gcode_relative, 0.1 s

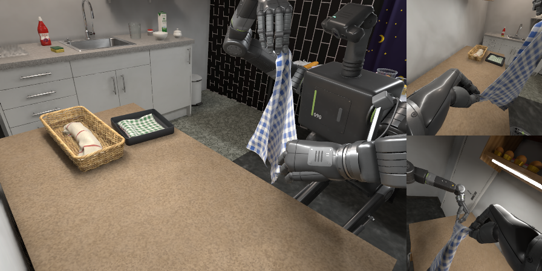R 457 67 479, 2 33 -94, 55 78 29, 0, tips 13 40 125, 21 49 125, 4 48 126, -13 47 122, -28 49 110. L 532 237 277, -39 -58 -72, -78 62 -8, 0, tips 12 -39 125, 20 -51 126, 4 -48 126, -13 -47 122, -28 -49 109. Base. Camera 937 552 603, -42 -76 -50, -88 47 4

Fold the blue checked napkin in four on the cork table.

T1 G91 G1 X-1.6 Y2.7 Z-0.9 A-0.5 B0.2 C-2.5 S0.0
T2 G91 G1 X2.1 Y7.1 Z4.5 A0.9 B-1.4 C0.8 S0.0
